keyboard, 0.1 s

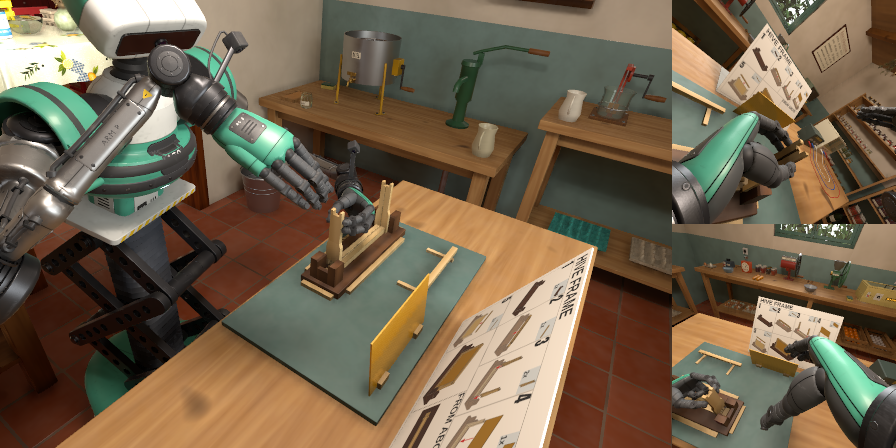R -43 296 576, 34 87 36, 82 -9 -57, 96, tips 15 -12 123, 21 106 124, 4 106 125, -13 107 122, -28 104 102. L 42 470 737, -56 0 -83, -83 -4 56, 22, tips 14 -27 124, 24 -64 125, 6 -65 125, -10 -43 56, -22 -42 51. Base. Camera 629, 4 54 84, 100 -7 0

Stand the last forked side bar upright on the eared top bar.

L> f2 x15
